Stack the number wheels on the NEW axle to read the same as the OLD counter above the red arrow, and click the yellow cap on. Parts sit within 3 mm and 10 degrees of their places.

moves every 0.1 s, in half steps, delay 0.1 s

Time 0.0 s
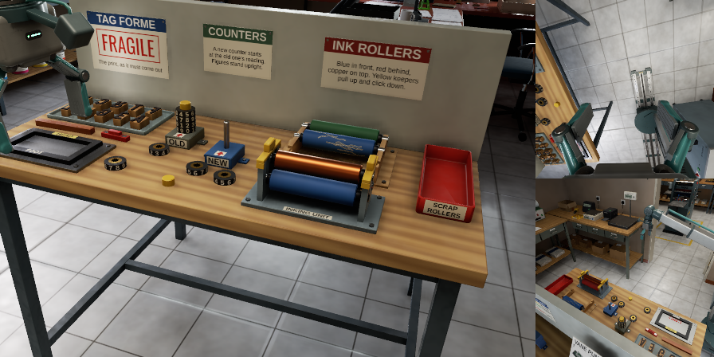C528 R441555379508600502452506412096e414507384

hold
B500497500
B500491500
B500481500
B499472500
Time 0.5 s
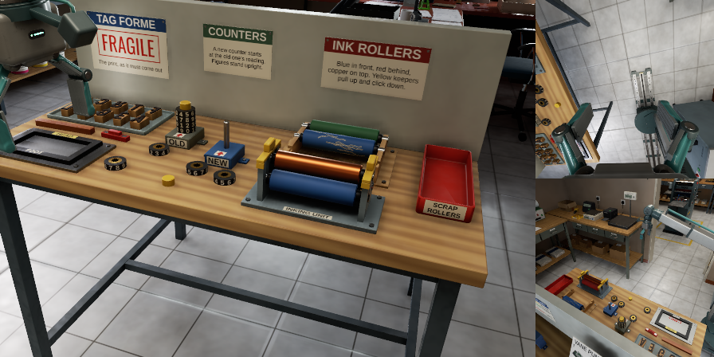C528 R443555378508600502452506412096e415507383

B499462500
B499454500
B499447500
B499441500
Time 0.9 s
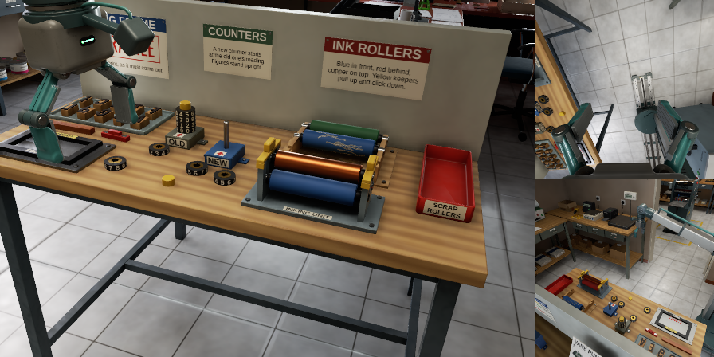C528 R459555373508600502452506412096e429507379

B498436500
B498432500
B499430500
B499429500
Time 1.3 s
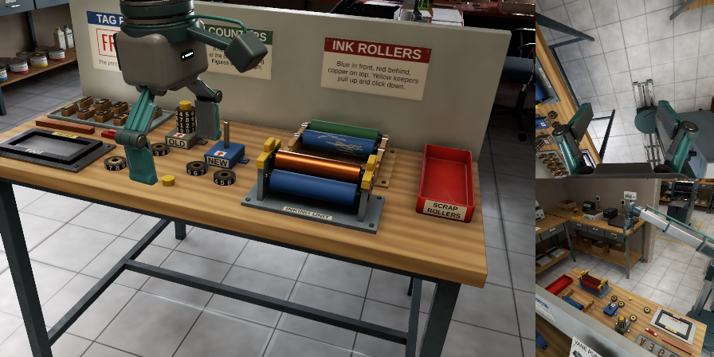C528 R485555364508600502452506412096e454507370

B498429500
B498430500
B499433501
B499437501
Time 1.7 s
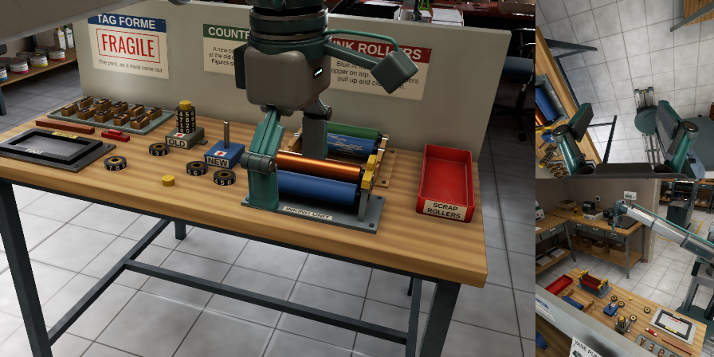C528 R513556354508600502452506412096e482507360

B498442500
B498448500
B499456500
B500464500
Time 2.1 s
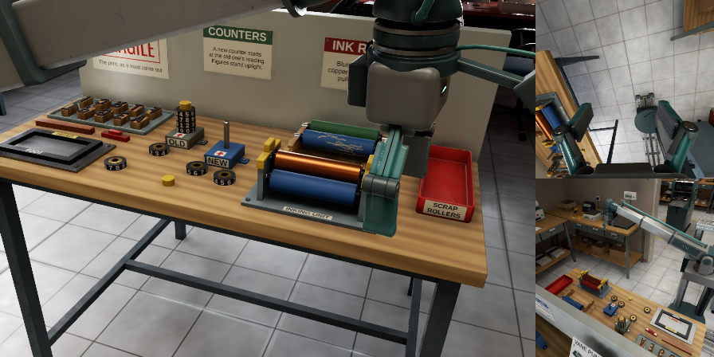C528 R536556346508600502452506412096e506507352

B500473500
B499482500
hold
hold
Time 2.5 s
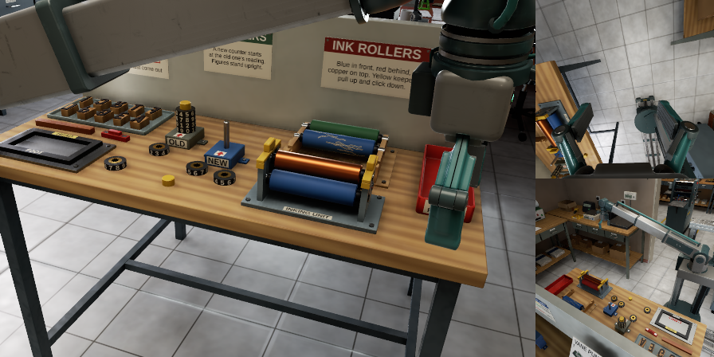C528 R546556343508600502452506412096e518507348

hold
hold
hold
hold
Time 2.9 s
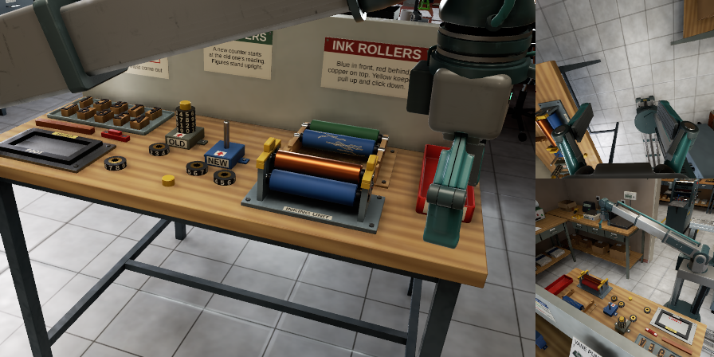C528 R545556343508600502452506412096e518507348

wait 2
R500502506
R500506519500504500500
R500510536501506498500
R501516556501510498500
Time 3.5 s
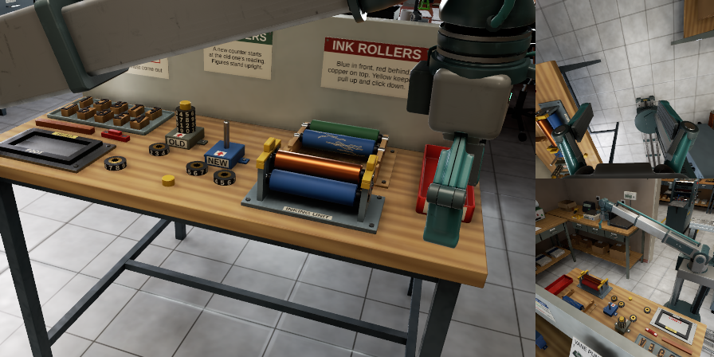C528 R545556345508600502451506413096e518507351

R500520577503514499500
R498526595503518499500
R495532613503520497500
R491536631503522497500
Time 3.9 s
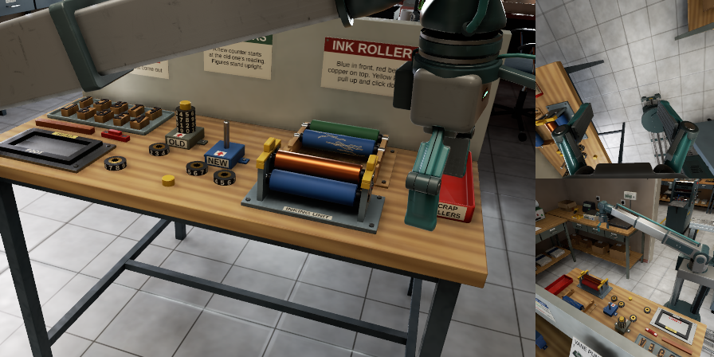C528 R545559356509600503446507416096e517510359

R486540646505526498500
R477542658507528498500
R471546670508532496500
R460550681510534497500
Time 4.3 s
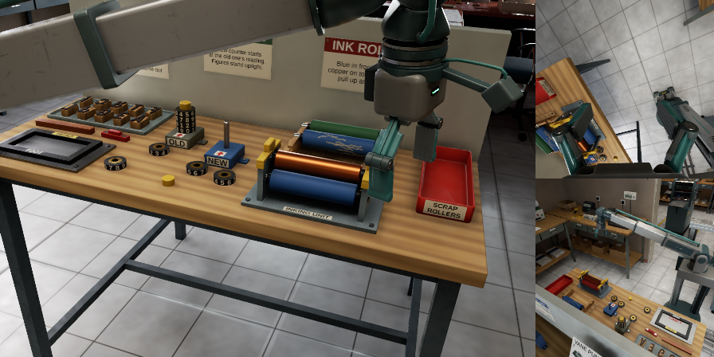C528 R543565379511599503434510425096e513516380

R451552691510536497500
R440554695511538498500
R431552698511540498500
R420554699513540498500
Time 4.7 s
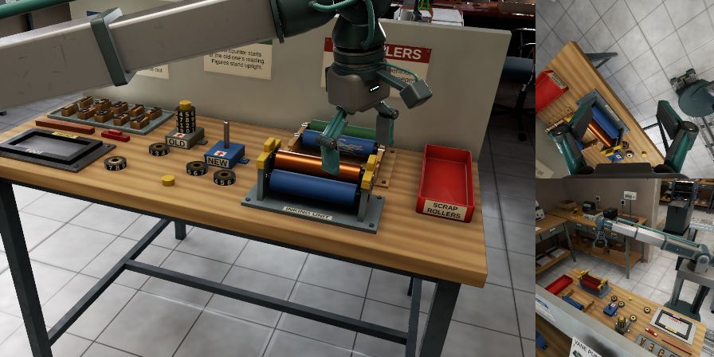C528 R535574410513599506421514441096e504524406

R407554698515542501500
R396554694515542501500
R387552689516542502500
R380552680516542502500
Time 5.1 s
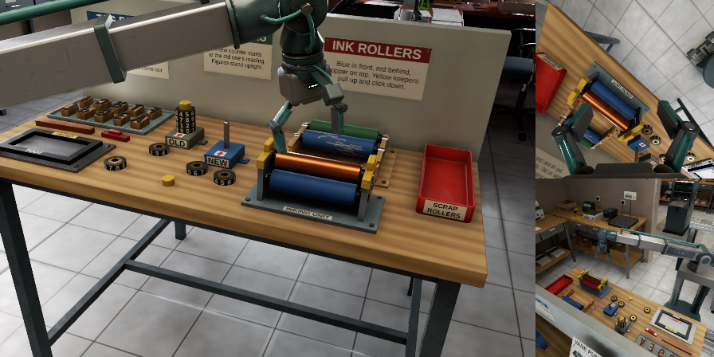C528 R521583444516598509409518463096e488533433

R373550671518542504500
R366548660518542504500
R361544650519542507500
R359544636519540507500
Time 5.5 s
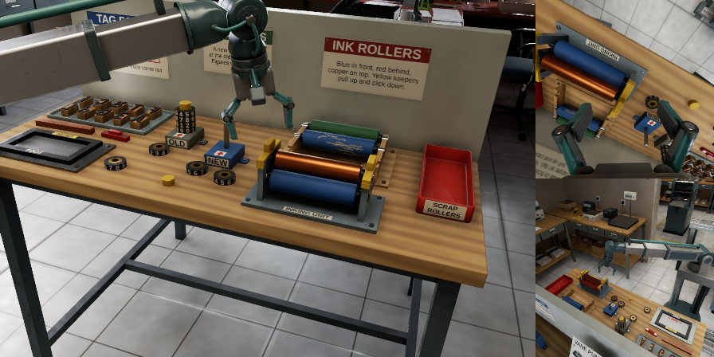C528 R500592474517597514403519488096e467541456

R362542624518538509500
R365538611516536508500
R367534599516534510500
R373530586514532509500
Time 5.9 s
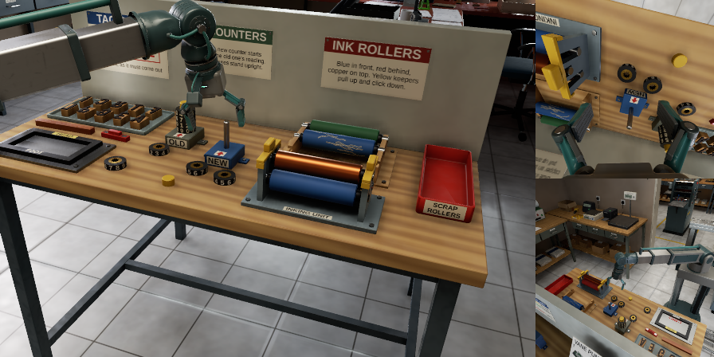C528 R476599495518596520402515513096e445548471

R380528574513530511500
R390526564514528509500
R400522553512524509500
R410518544510520508500
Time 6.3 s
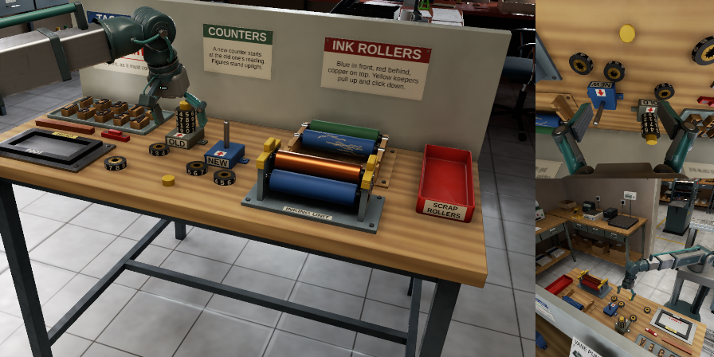C528 R455604509517596524405508531096e427553480

R423516536508518507500
R435514528508514507500
R450510520506512506500
R463506514504508506500
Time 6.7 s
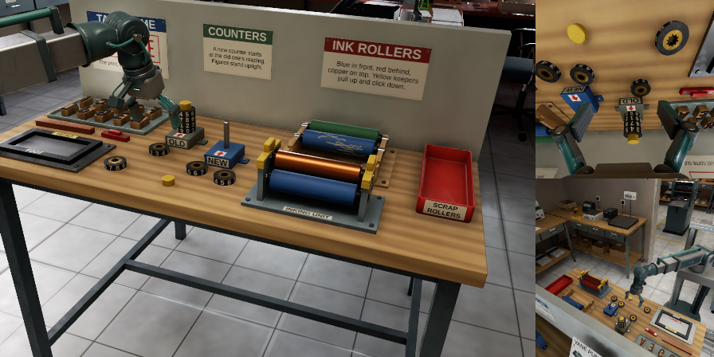C528 R441607516516595527409503542096e414556483

R478504509
hold
hold
hold
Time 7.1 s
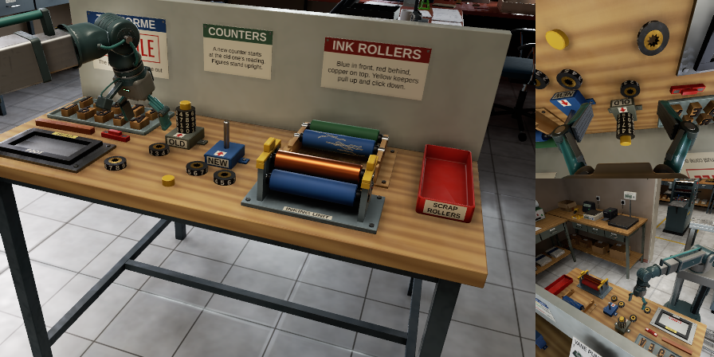C528 R436608518515595528411500546096e411557484

R498502499500502500500
R488508493500506500500
R474518484500512500478
R449532471500522500500
R429546460500530500468
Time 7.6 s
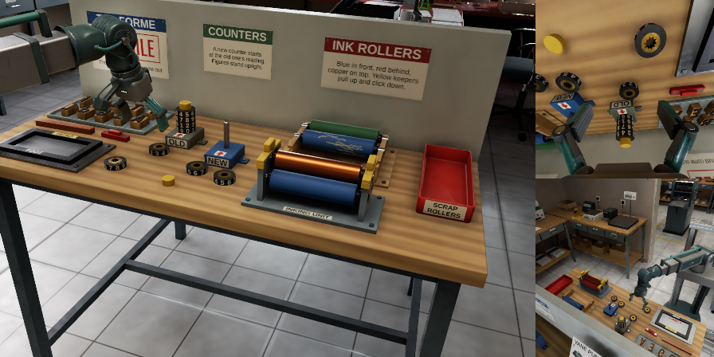C528 R434609517515595528412500548096e408558483

R421552454500536500500
R422550457500534500500
R440538466500528500500
R456528476497518501500
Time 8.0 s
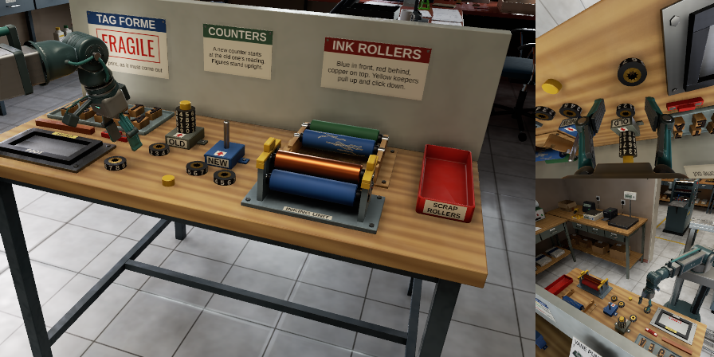C528 R422617510520595525423500564064e395565477

R477514487499510502500
R489506494
R498502499500502500500
hold
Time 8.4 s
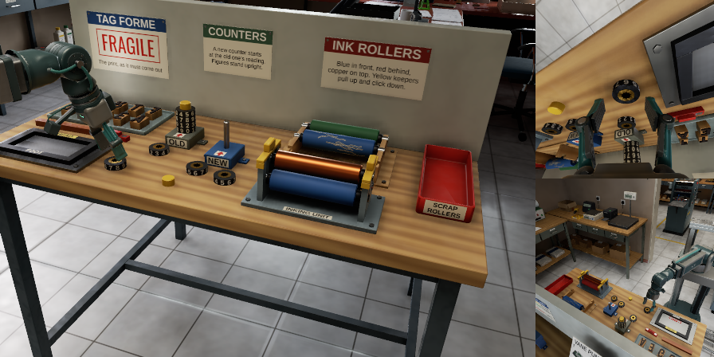C528 R417621507522595523429500570064e389568474

R500500500
hold
R500500500500496500500
R501502503500488500500
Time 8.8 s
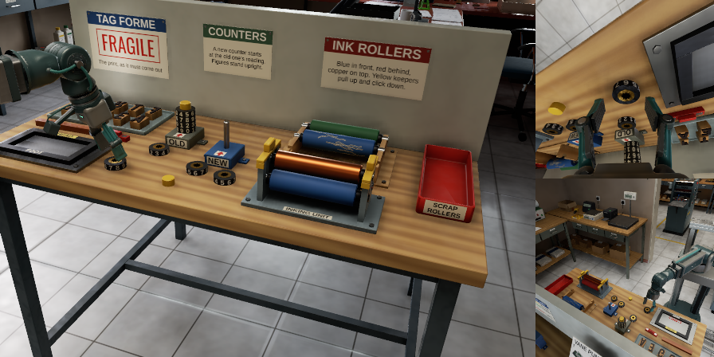C528 R417621507522595522429500570064e388568474

R501504503500478500500
R502506505500466500500
R502508505500458500500
R504510508500454500500
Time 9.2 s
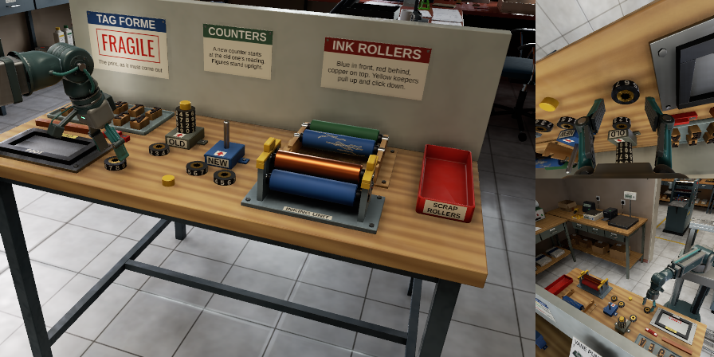C528 R417621507519595525420500560064e390568474

R502512505500456500500
R502514505500460500500
R501520503500470500500
R501528503
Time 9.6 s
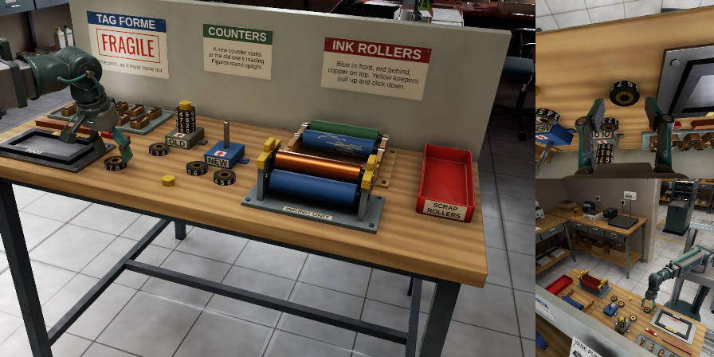C528 R417624508512595529407500538064e393570473

R500528500
hold
R500508500
hold
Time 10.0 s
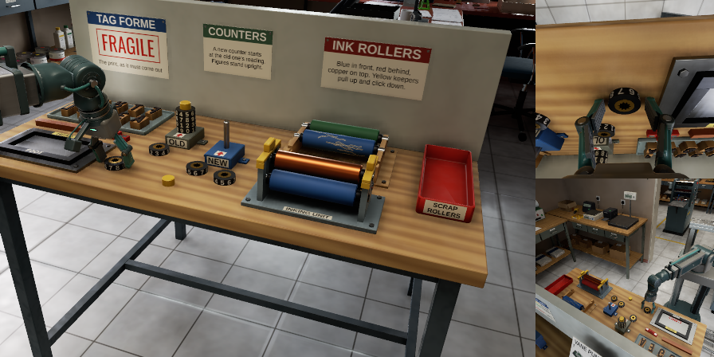C528 R417628508511595529406500533064e395573473

R500500500500500500460
R500500500500500500460
R500500500500500500460
R500500500500500500460
R500500500500500500460
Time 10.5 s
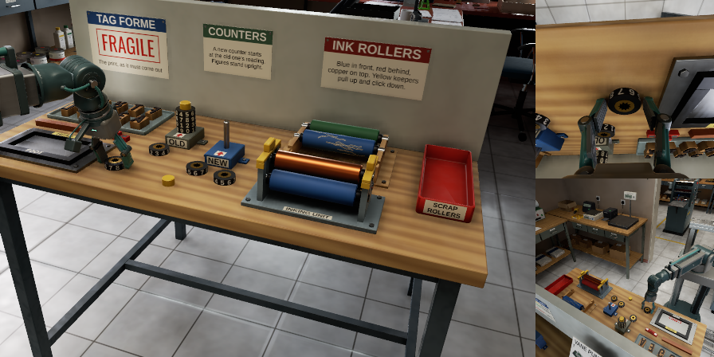C528 R417628508511595529406500533053e395573473

R500500500500500500490
R500500500500500500490
R500500500500500500490
R502494501500504500500
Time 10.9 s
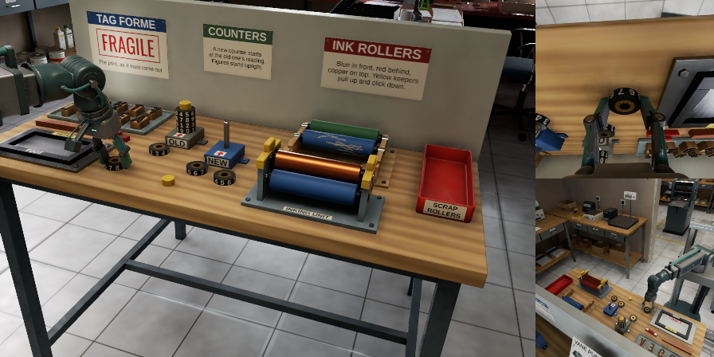C528 R417628508511595529406500533048e395573473

R508484503500510500500
R519470505500518500500
R535458508500530500500
R552452510500538500500
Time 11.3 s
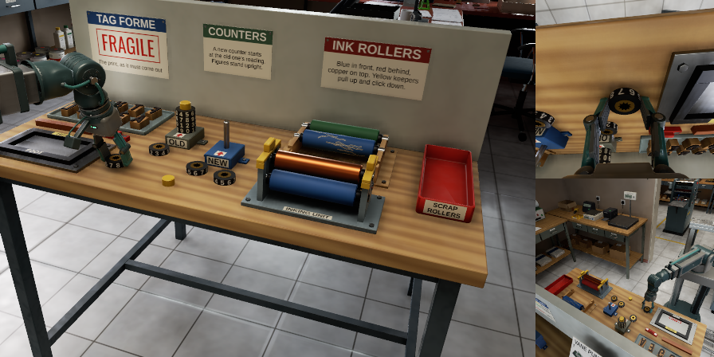C528 R418625509512595529407500538048e395571474

R563450514500544500500
R571452515500546500500
R573456516500546500500
R575458516500546500500
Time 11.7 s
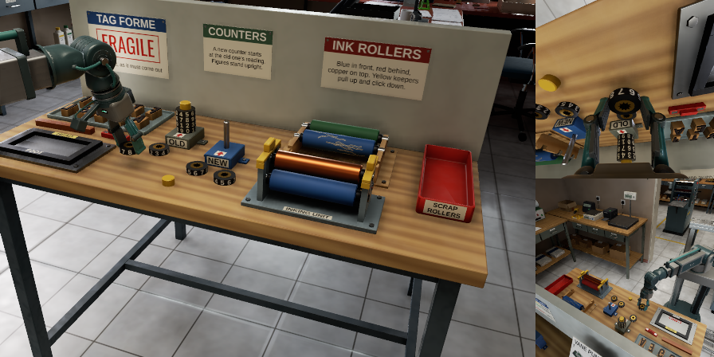C528 R428617511518595525419500558048e401565478

R575460516500546500500
R577462517500546500500
R577464517500546500500
R577464517501546498500
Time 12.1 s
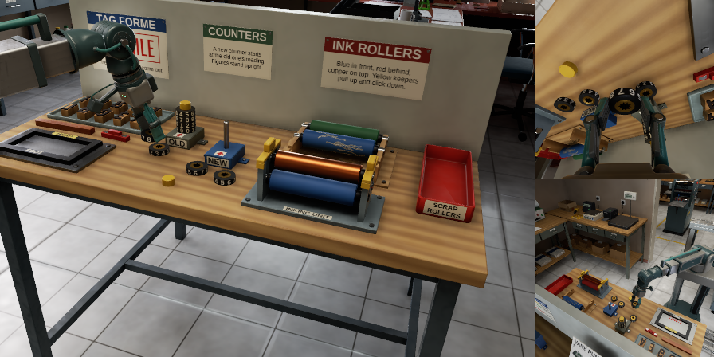C528 R441610513524595520437500578048e410559485

R577466517501546498500
R579468518500546500500
R579470518500546500500
R581472518498546499500
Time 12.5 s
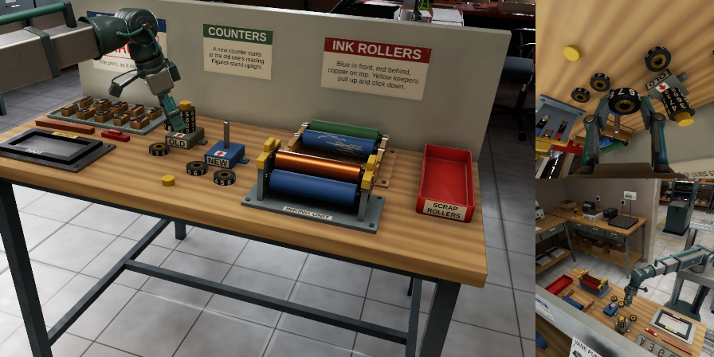C528 R454605516529595513461499592048e420554492

R581474518498546499500
R581476516500546500500
R583480517500546500500
R579488516501544498500
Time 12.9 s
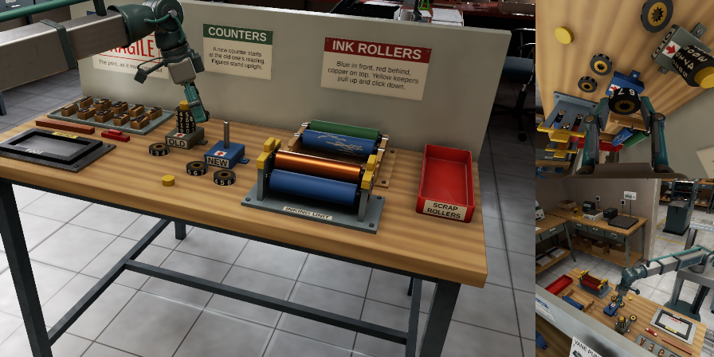C528 R467600520531595504487500599048e432550500

R572500518501542498500
R557510514501534498500
R535518508500526500500
R518516502500516500500
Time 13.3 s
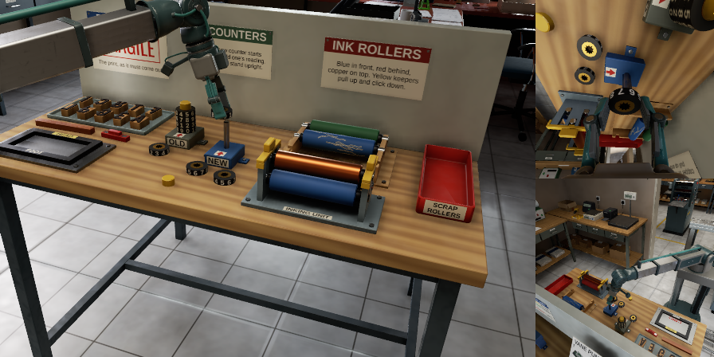C528 R480599522531595497512500599048e444549507

hold
hold
R500502500
hold
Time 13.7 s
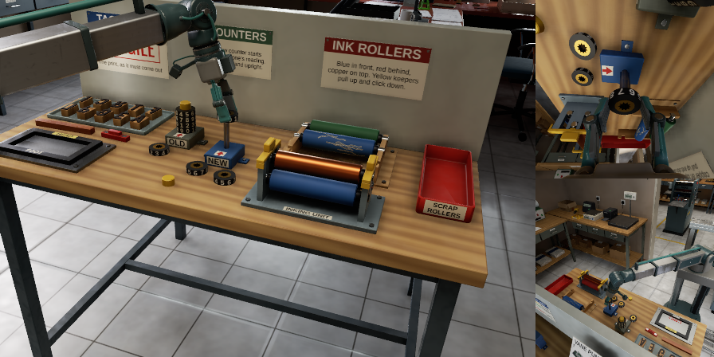C528 R482601523531595494519500598048e446550509

hold
R497502503
R494506504
R494510504
R497516503
R498522499
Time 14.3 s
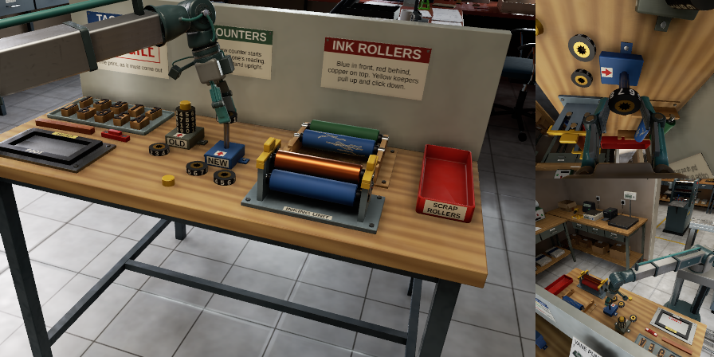C528 R482602523531595494518500598048e446551510

R500530500
R500544500
R500560500
R500570500
